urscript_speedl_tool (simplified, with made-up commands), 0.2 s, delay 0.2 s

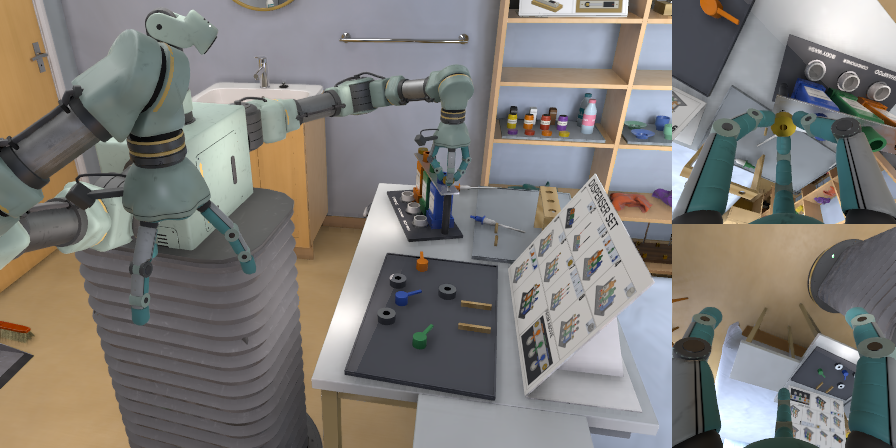R -198 362 561, 0 100 0, 30 0 95, 142, tips 0 -82 147, 71 41 147, -71 41 147. L 277 562 1299, 1 100 0, -79 1 61, 23, tips 0 19 145, 17 -10 146, -17 -10 146. Base. Camera 1537, -1 47 88, 100 2 0

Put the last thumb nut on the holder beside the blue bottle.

right: speedl(in_tool([0.000, 0.000, 0.000, 0.00, 0.00, 0.00]), a=5)
right: rq_move(0)
right: set_thumb([0.000, 0.000, 0.000])
right: set_index([0.000, 0.000, 0.000])
right: set_middle([0.000, 0.000, 0.000])
left: speedl(in_tool([0.000, -0.002, 0.022, 0.00, 0.00, 0.00]), a=5)
left: rq_move(240)
left: set_thumb([0.000, 0.000, 0.000])
left: set_index([0.000, 0.000, 0.000])
left: set_middle([0.000, 0.000, 0.000])
set_base([0.000, 0.000, 0.00])
